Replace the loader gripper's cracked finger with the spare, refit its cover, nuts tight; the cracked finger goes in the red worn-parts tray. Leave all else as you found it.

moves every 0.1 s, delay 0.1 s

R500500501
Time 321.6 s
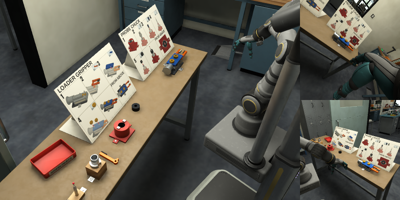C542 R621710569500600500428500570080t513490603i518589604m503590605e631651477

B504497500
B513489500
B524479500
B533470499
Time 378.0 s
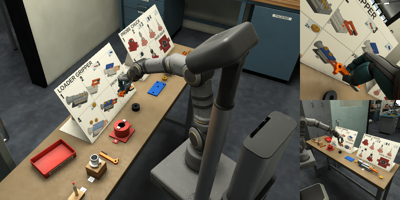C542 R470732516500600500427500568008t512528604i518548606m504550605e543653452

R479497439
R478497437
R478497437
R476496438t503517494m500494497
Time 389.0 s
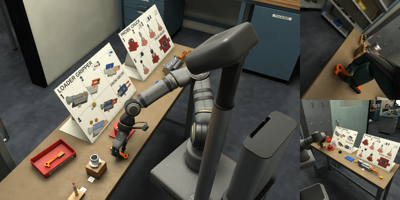C542 R470758445500600500440500420008t513527604i517548605m504549605e552684491

R500453501500515500500
R500445505500520500500
R500444512500522500500e529474477
R499456528500523500500
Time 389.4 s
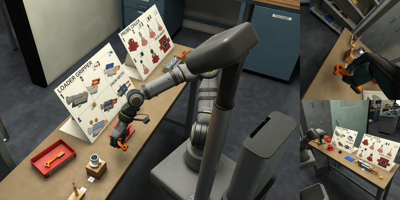C542 R470741446500600500427500432008t513527604i517548605m504549605e559675486

R499471545499523500500
R498486557499523500500
R498494562500523500500
R498499563500523500500
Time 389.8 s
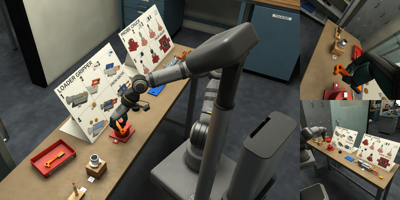C542 R469731461500600499411500455008t513527604i517548605m504549605e568671480

R498500562500523500500
R498500558500522500500
R499499551501521500500
R499500542501515500500
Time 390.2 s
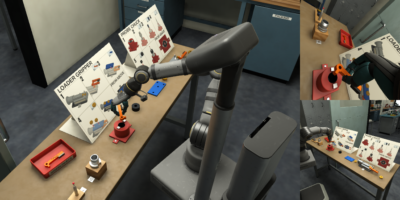C542 R469731482500600499402500481008t513527604i517548605m504549605e570670478

R499500533
R499500521
hold
hold
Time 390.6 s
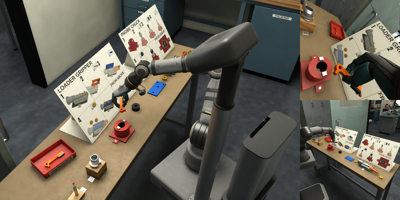C542 R468732493500600499400500491008t513527604i517548605m504549605e569669479

hold
hold
B501496500
B502489500
B503480500
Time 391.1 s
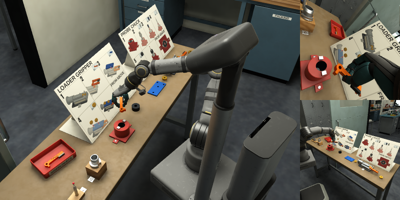C542 R468731493500600500400500491008t513527604i517548605m504549605e569669479

B505471500
B506463500
B508457500
B509450500
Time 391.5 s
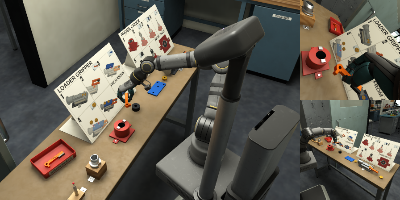C542 R475732503500600500400500491008t513527604i517548605m504549605e576669489

Ri500491497m500495498 B510444500
B510439500
B511436499
B511433499
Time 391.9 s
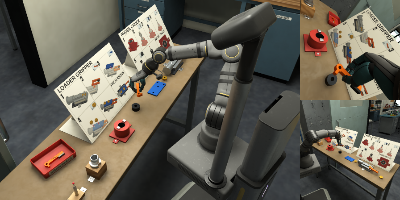C542 R489732522500600500400500491008t513527604i518548605m504549605e589669508

B512431500
B512429500
B512429500
B512431500
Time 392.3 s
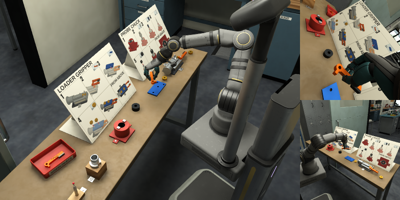C542 R506731547500600500400500491008t513527604i518548605m504549605e606669532

B512433500
B511436500
B510441500
B509446499
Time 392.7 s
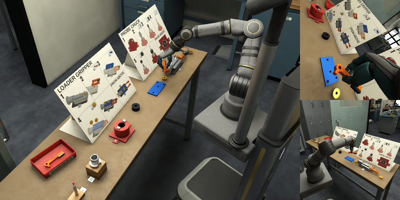C542 R523732571500600500400500491008t513527604i518548605m504549605e623669556

B508451499
B507458500
B506466500
B505474500
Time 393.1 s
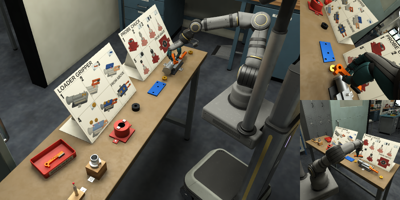C542 R536731589500600500400500491008t513527604i518548605m504549605e636670574

B503482500
B502490500
hold
hold
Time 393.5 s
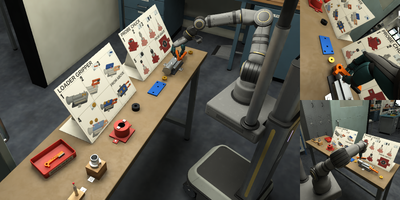C542 R541731596500600500400500491008t513527604i518548605m504549605e641670581

hold
hold
hold
R500501509501500500500
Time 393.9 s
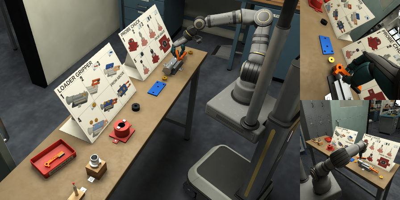C542 R541731595500600500400500491008t513527604i518548605m504549605e641669581

R501503520502501499500
R502506534502507499500
R502509545502513499500
R502510554502517499500
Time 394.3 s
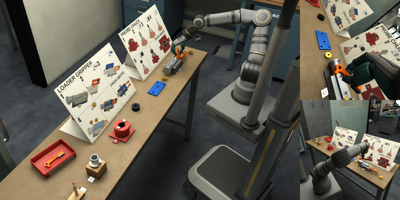C542 R541733603501600501400501496008t513527604i518548605m504549605e640670582

R503511558503519499500
R503512558503519500500
R503513554503519500500
R502518543503519500500
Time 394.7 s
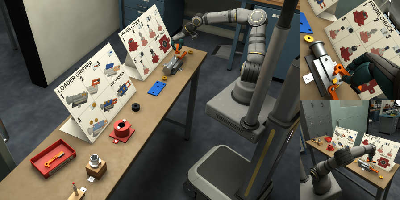C542 R542737623502600503402501518008t513527604i518548605m504549605e635671584

R501521530503520500500
R500521517503520500500
R500518507502518501500
R500511502501513501500
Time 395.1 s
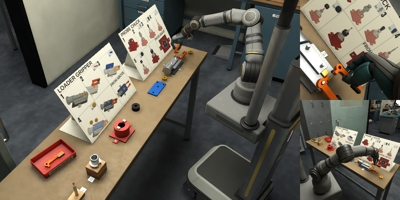C542 R542744633504600505409501541008t513527604i518548605m504549605e629670584

hold
hold
R501500500
hold
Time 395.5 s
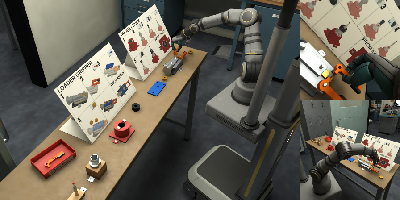C542 R542746633503600506412500548008t513527604i518548605m504549605e625668581

hold
R500501500
R500502500
R500503500
R500504501
R500505501
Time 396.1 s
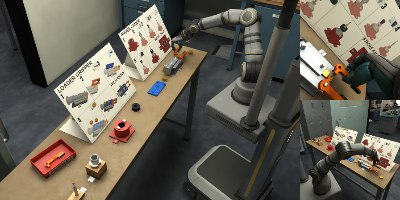C542 R542747633503600506412500548008t513527604i518548605m504549605e625668581

R500505500
hold
hold
hold
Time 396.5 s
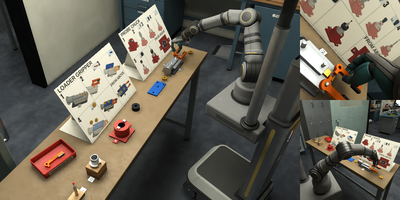C542 R542749633503600506412500548008t513527604i518548605m504549605e624668582

R500501500502500499500
R500503500504500498500
R500504500505500498500
R500504500505500497500
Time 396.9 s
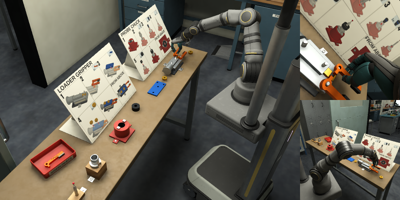C542 R542749633504600508412500548008t513527604i518548605m504549605e623668581

R500505500505500497500
R500505499506500497500
R500505499506499497500
R500504499505499497500
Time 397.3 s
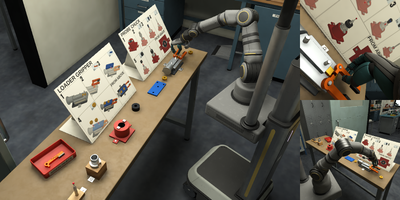C542 R542751633507599514412500548008t513527604i518548605m504549605e619666578

R500504500
R500503500
hold
hold
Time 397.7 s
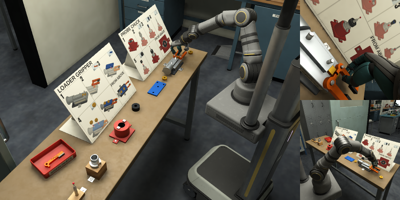C542 R542753633510598518412500547008t513527604i518548605m504548605e616665576

hold
Rt501507498i500496498m500497498
Rt500499500i500499500m500499500
R500500501497500502500i500501500m500501500
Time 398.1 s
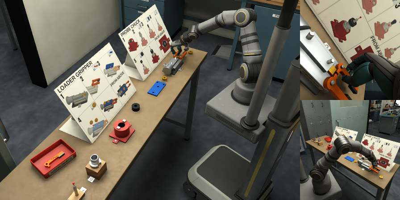C542 R542753633510598518412500547009t513527604i518548605m504549605e616665576

R500498501493500504500t500499500i500502500m500502500
R501489502491500505500t500499500i500502500m500503500e525511517
R501479501490500505500t500501500i500499500m500501500
R498467494490500506500t500495500i500506500m500506500
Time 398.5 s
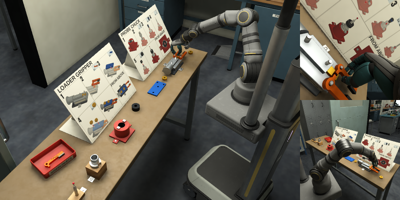C542 R542751633506599511412500547013t513525604i518550605m504551605e620667580

R493462483490500506500t500489500i500513500m500512500
R486469467t500484500i500518500m500516500
R480481454t500482500i499519500m500518500
R476493445t500481500i499518500m500518500
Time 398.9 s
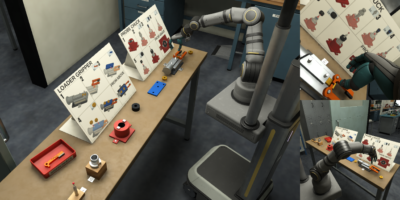C542 R539740626500600501412499548039t513513604i518565606m504565605e627666579

R475498442499499500500t500487500i500513500m500513500
R475500441t500494500
R475500442
R475499442e481489472
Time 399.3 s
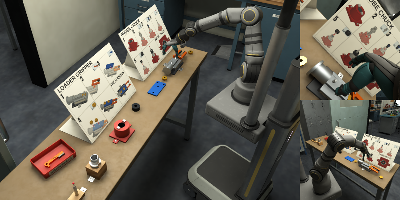C542 R530739605500600500412500547070t513498605i518580606m504580605e621659569

R475499442e482492474
R476500442e483494476
R476500442e482496479
R476500442500499500500
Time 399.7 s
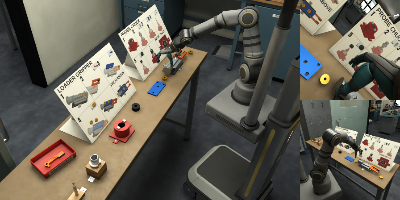C542 R522739584500600500412500547070t513498605i518581606m504580605e614655559

R476502443
R478511449
R482521458
R488529474
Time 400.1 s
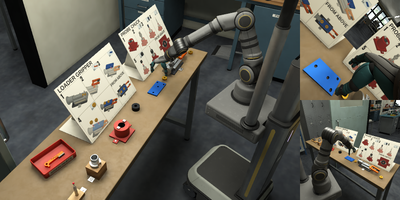C542 R513741565500600500411500546070t513498605i518581606m504580605e607655554

R494532487
R499528496
R501522499
R501512500
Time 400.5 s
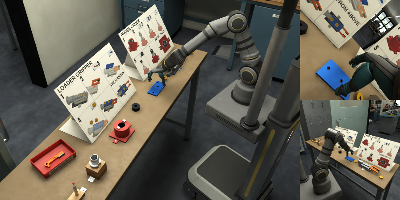C542 R511751560500600500411500546070t513498605i518581606m504580605e600658554

hold
hold
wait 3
R500499502
hold
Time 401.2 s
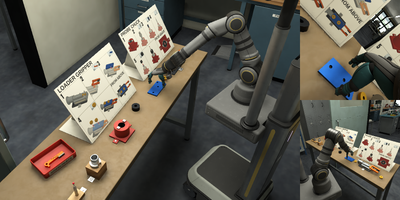C542 R511754560500600500411500546070t513498605i518581606m504580605e598659554

R500499502
hold
hold
R501506501
R501513501500501500500
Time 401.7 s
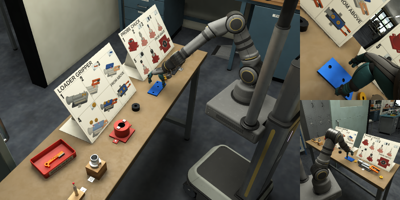C542 R511753560500600500411500546070t513498605i518581606m504580605e598659554

R500517501
R500516500
R500512501
R501509501t500502500i500499500m500497500
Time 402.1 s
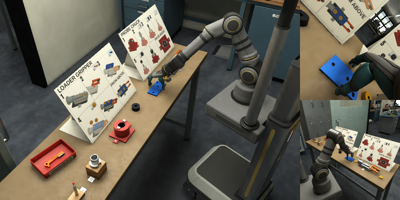C542 R511759560500600500412500547070t513498605i518581606m504580605e595661555

R501505501t500504500i500497500m500495500
Rt500504500m500495500
Rt500504500i500497500m500495500
Rt500504500i500497500m500495501
